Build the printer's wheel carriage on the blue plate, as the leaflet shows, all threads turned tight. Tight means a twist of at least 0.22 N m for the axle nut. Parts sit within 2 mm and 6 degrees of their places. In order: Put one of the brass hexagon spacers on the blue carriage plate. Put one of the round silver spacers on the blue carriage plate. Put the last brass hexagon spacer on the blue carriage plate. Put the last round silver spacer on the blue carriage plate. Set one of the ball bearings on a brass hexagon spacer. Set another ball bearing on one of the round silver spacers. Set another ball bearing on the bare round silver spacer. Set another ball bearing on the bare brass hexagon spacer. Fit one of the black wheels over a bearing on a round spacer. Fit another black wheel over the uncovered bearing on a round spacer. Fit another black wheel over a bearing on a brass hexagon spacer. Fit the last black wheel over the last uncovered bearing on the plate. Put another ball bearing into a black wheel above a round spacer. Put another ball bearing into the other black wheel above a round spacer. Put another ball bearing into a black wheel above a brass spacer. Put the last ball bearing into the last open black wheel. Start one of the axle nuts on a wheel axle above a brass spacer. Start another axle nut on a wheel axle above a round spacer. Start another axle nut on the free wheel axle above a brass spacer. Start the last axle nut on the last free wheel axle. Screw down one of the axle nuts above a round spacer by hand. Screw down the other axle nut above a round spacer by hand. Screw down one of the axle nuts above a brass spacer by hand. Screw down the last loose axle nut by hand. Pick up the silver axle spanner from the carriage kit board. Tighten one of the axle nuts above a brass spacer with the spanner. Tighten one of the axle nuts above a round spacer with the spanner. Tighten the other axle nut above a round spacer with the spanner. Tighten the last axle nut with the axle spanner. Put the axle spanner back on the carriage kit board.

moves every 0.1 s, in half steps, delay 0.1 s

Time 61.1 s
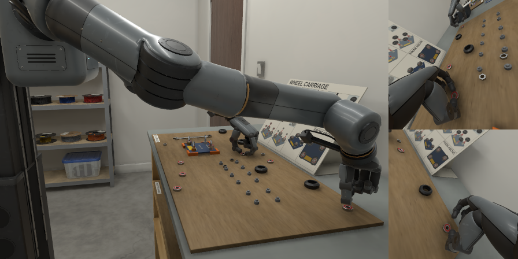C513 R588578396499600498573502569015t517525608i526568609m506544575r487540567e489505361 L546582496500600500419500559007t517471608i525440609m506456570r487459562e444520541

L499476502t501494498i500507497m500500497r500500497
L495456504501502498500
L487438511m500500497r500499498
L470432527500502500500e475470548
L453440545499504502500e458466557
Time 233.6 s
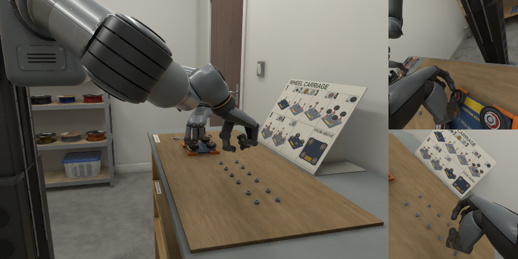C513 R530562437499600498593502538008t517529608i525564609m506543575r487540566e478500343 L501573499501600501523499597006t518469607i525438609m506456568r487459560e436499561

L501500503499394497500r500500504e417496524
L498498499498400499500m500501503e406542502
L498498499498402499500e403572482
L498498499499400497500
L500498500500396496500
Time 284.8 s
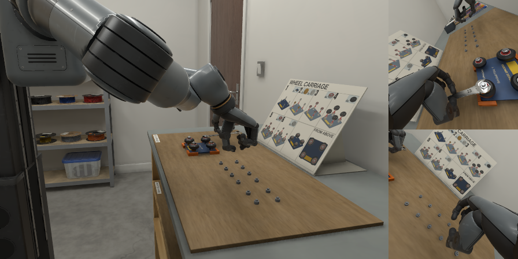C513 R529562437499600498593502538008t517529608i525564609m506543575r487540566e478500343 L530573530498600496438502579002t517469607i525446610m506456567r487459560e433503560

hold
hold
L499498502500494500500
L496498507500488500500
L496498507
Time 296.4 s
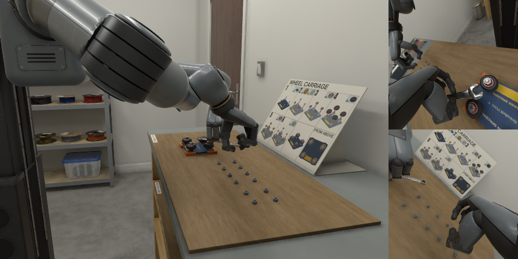C513 R529562437499600498593501538008t517529608i525564609m506543575r487540566e478500343 L517571493509599515508485598001t515468608i525445609m506456567r487458560e443504555

L498504499501494498500
L501500498
L500500500
L499500502500500500500
L498504504501494498500
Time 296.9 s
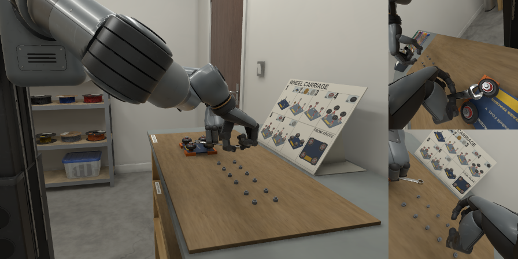C513 R530562437499600498593502538008t517529608i525564609m506543575r487540566e478500343 L517572493509598516502484599001t515468608i525445609m506456567r487458560e442505555

L495508504502488496500
L491506504
L489500503
L487498502
L487500502
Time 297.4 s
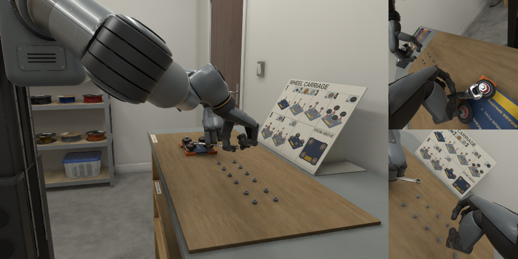C513 R530562437499600498593502538008t517529608i525564609m506543575r487540566e478500343 L515573494510598517497483598001t515468608i525445609m506456567r487458560e439505557

L487500502
L487500502
L490500502
L493500501500502500500
L494498494500512500500
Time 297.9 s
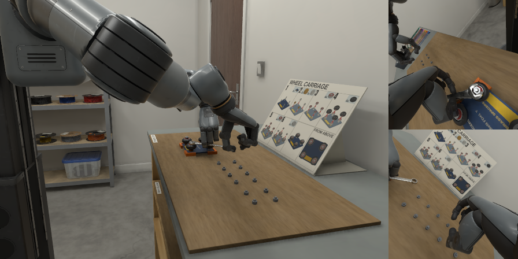C513 R530562437499600498593502538008t517529608i525564609m506543575r487540566e478500343 L512573495510598517497483598001t515468608i525445609m506456567r487458560e437504558

L490498488500522500500t501495497i500504498m500500499
L490500485500528500500t501494497i500505498r500500499
L489500487500530500500m500500498r500499498
L487498486500530500500
L487498486500528500500t501493497m500500498r500499498
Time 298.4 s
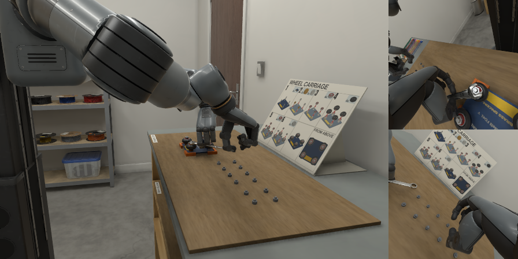C513 R530562437499600498593502538008t517529608i525564609m506543575r487540566e478500343 L510573492514598515518483597001t514468608i525446609m506456566r487458558e440504556

L485498485500528500500
L485498485500528500500
L486498488499522502500
L488500489499514502500
hold
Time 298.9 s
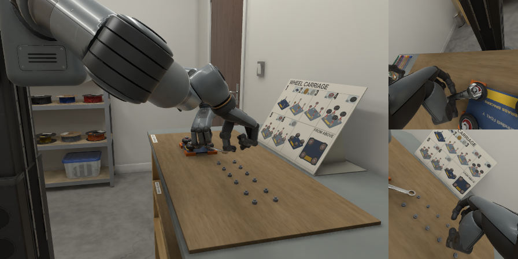C513 R530562437499600498593502538008t517529608i525564609m506543575r487540566e478500343 L508573490516598511539483590001t513469608i524447609m506456564r486457557e443504555

hold
L495498493500500500500
hold
L496498495500498500500
L501498498500492500500
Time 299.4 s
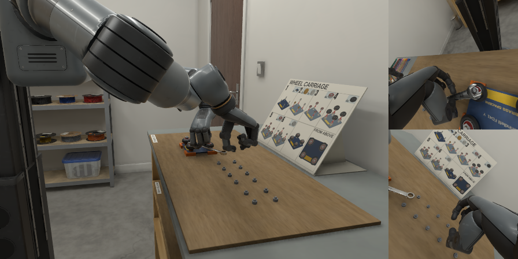C513 R530562437499600498593502538008t517529608i525564609m506543575r487540566e478500343 L508574489517598511542483589002t513469608i524447609m506456564r486457557e443504555

L505498503500486500500
L505498503
L504498502
L505498498500498500500
L509498496
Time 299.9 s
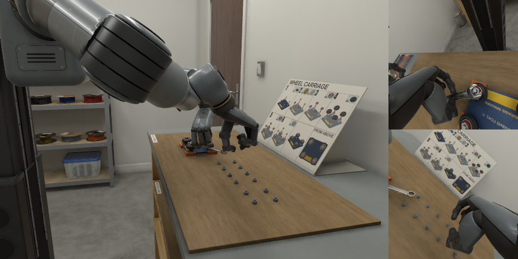C513 R529562437499600498593501538008t517529608i525564609m506543575r487540566e478500343 L509573490516598512536483592001t513468608i525446609m506456564r486457557e443504555

L510498494
L510500494
L510500494
L510498494
L513498493
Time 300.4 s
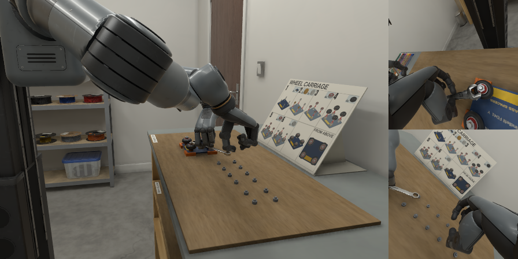C513 R530562437499600498593502538008t517529608i525564609m506543575r487540566e478500343 L511573488516598512535483592000t513468608i525446609m506456564r486457557e445505554

L516500491
hold
L504498497
hold
hold
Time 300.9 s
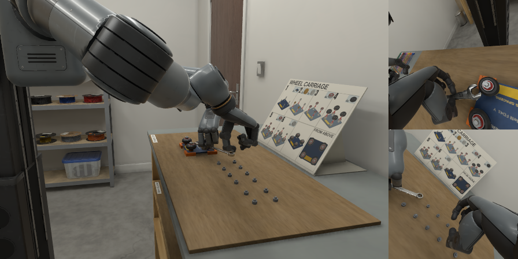C513 R530562437499600498593502538008t517529608i525564609m506543575r487540566e478500343 L514573487515598512535483592000t513468608i525446609m506456564r486457557e447505552

L499482502
L499466506500498500500
L493456526498488499500
L484456551497480501500
L478470579497472501500e442462551
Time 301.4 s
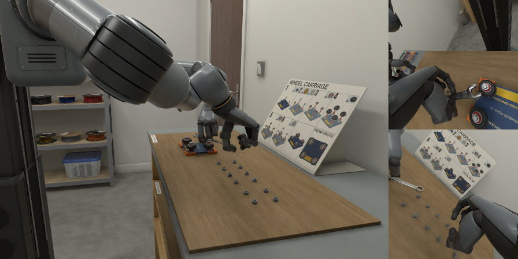C513 R530562437499600499593502538008t517529608i525564609m506543575r487540566e478500343 L513566491515598512530483594000t513468608i525446609m506456564r486457557e445503555

L474488595495468502500
L473504601495466502500
L474512600496466503500
L475516598496464503500
L475516598496462503500
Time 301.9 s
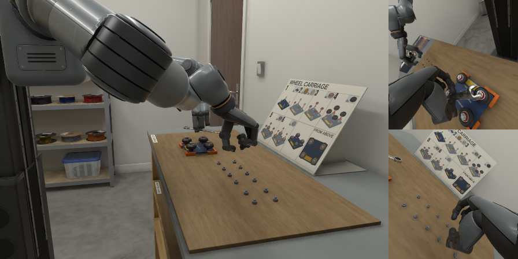C513 R530562437499600499593502538008t517529608i525564609m506543575r487540566e478500343 L505565519509599512497488599000t513468608i525446609m506456564r486457557e423492567

L473518599495462504500
L474522597495462504500
L475528598495462504500e459472510
L476532592496464503500e469476506
L479540577498466504500
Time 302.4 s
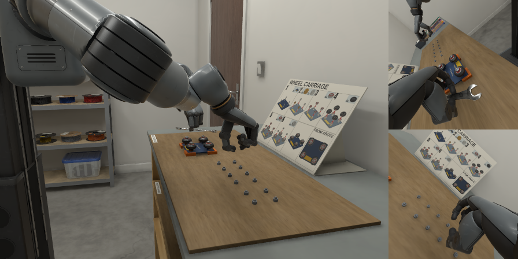C513 R529562437499600498593502538008t517529608i525564609m506543575r487540566e478500343 L498571542503599510466492594000t513468608i525446609m506456564r486457557e412485570

L485546558498468504500
L493544530497470505500
L497536510498474504500
L500522500499486502500
L499510497
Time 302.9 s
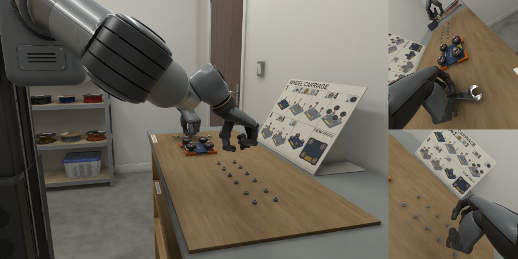C513 R530562437499600498593502538008t517529608i525564609m506543575r487540566e478500343 L495582552497600507443492582000t513468608i525446609m506456564r486457557e409487570

Lt503496498i500501499r500500501
Lm500500502r500501502
hold
hold
Lt501498499
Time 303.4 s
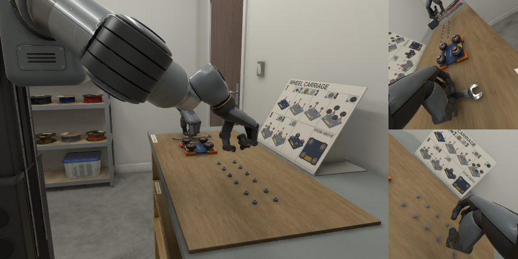C513 R530562437499600498593502538008t517529608i525564609m506543575r487540566e478500343 L495583552497600507442492581000t514467607i525445609m506456566r487458559e409487570

L500500500t499500500i500501500m500500499r500499499
Lt500501500i500499500
Lt500502500i500498500
Lt500503500i500497500m500500499
Lt500504500i500497500
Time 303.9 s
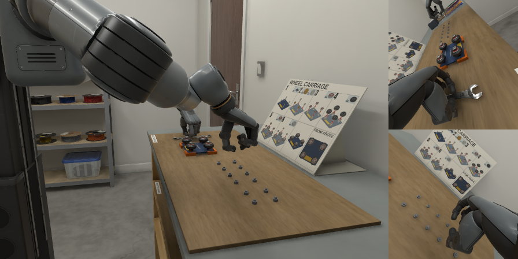C513 R530562437499600498593502538008t517529608i525564609m506543575r487540566e478500343 L495583552497600507442492581002t513469607i525444609m506456565r486457558e409487570

L500500500t502508500i501490500m500501504r500502504
Lt503507500i501489500m500501507r500501505
Lt503504500m500501507r500501505
Li500494500m500500506r500501505
Lt501500500r500501504
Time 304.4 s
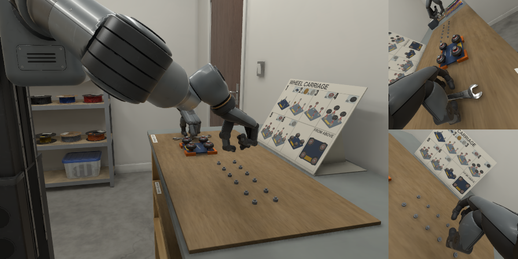C513 R530562437499600498593502538008t517529608i525564609m506543575r487540566e478500343 L495583552497600507442492581015t516476607i526432609m506457572r487459563e409487570

Li500497500
hold
Lr500500501
L500492500t501505500i501494500m500500501
L500478500i501494501
L496460503i500497500
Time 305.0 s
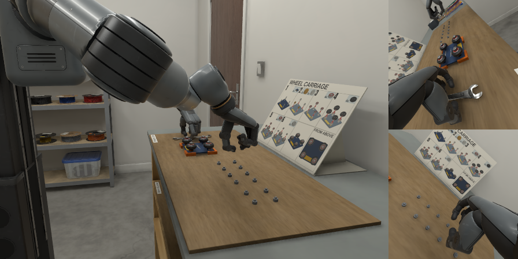C513 R530562437499600498593502538008t517529608i525564609m506543575r487540566e478500343 L495581552497600507442492581020t517479607i526427609m506457575r487460567e409487570

L490444506
L482436513i500502500
L478436516
L475438516
L475438518
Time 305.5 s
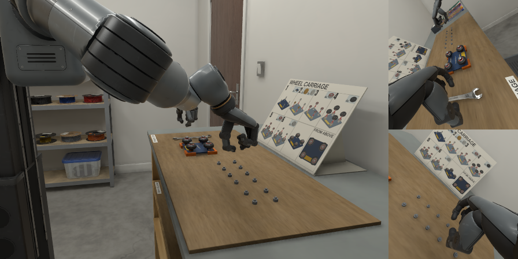C513 R530562437499600498593502538008t517529608i525564609m506543575r487540566e478500343 L491566555497600507442492581023t518481607i526426609m506457575r487460567e404475571

L478446516
L485460512
L491474509
hold
L499498502
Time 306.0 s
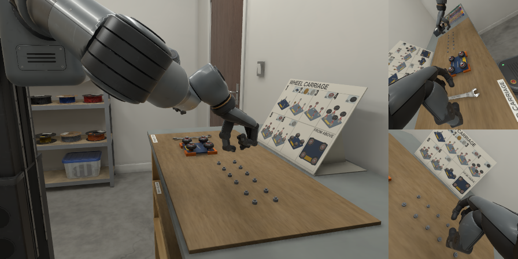C513 R530562437499600498593502538008t517529608i525564609m506543575r487540566e478500343 L486555558497600507443492581023t518481607i526427609m506457575r487460567e401460570

hold
hold
hold
hold
hold
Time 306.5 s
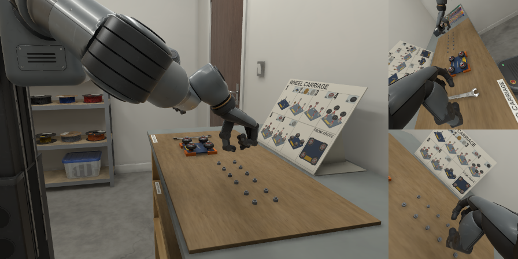C513 R530562437499600498593502538008t517529608i525564609m506543575r487540566e478500343 L486555558497600507443492582023t518481607i526427609m506457575r487460567e401459570

hold
hold
hold
hold
hold
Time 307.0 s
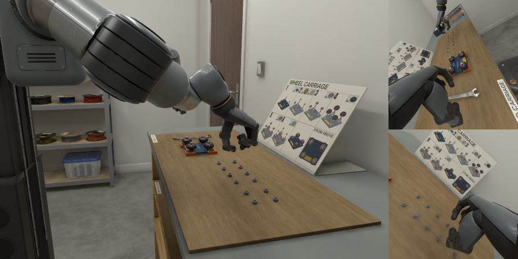C513 R530562437499600498593502538008t517529608i525564609m506543575r487540566e478500343 L486555558497600507443492581023t518481607i526427609m506457575r487460567e401459570

done
